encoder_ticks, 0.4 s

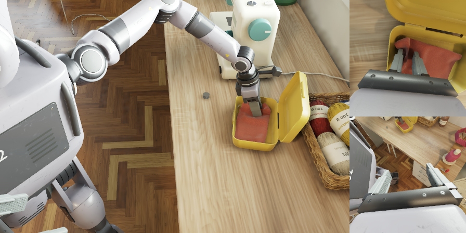R joints 71 33 -30 122 -76 89 -8, 335 -62 359, 4 78 -63, 99 4 10, 94. L joints 38 101 -74 79 -76 37 7, 308 707 25, 30 18 -94, 50 -86 -1, 28. Torso joints 337. Camera 686 -136 877, -47 53 -71, 75 66 0
2850,2424,1706,3438,1184,3057,1953,94,2476,3195,1210,2949,1183,2473,2131,28,337

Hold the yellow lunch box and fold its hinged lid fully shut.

2848,2425,1705,3439,1183,3056,1952,94,2519,3264,1271,3041,1135,2570,2197,56,338
